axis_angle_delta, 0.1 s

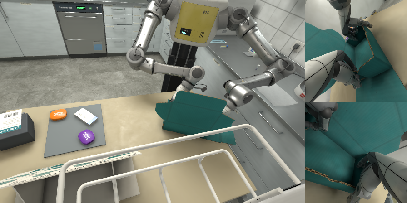R 590 -44 42, -7 -29 -96, 96 -29 2, 64, tips 9 -6 133, 17 102 137, 7 47 80, -11 43 72. L 657 146 37, 34 0 -94, -27 96 -9, 0, tips 18 -43 123, 20 -56 124, 7 -49 67, -11 -46 60. Base. Camera 1181 -130 686, -70 -3 -72, -16 98 12

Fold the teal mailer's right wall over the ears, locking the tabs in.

right position: -0.4 -0.2 -1.8; rotation: 0.19 0.86 -0.47 2.8; gripper: 6.6; thumb: 0.0 0.1 0.1; index: -1.0 0.5 -0.3; middle: 0.0 0.0 0.0; ring: -0.2 -0.2 -0.4
left position: 0.0 0.0 0.0; rotation: -0.05 0.63 0.77 0.3; thumb: 0.3 -2.7 -1.5; index: 0.5 2.4 -1.8; middle: 0.0 0.1 0.1; ring: 0.0 0.1 0.1
base: 0.0 0.0 0.0
